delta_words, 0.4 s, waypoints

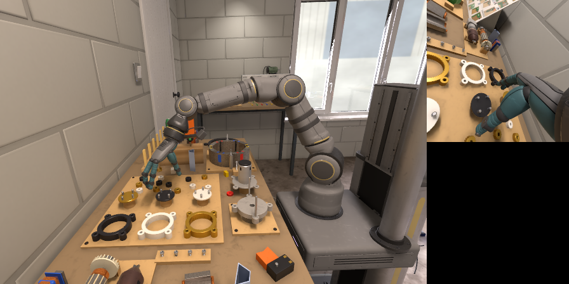R -151 299 546, 1 100 0, -73 0 -69, 81, tips 13 -10 103, 20 89 104, 6 90 105. Base. Camera 383, -1 33 94, 100 3 0

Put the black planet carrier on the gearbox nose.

R left 8 down 26 near 8 ccw 1t500500500i500500500m500500500 B500501500
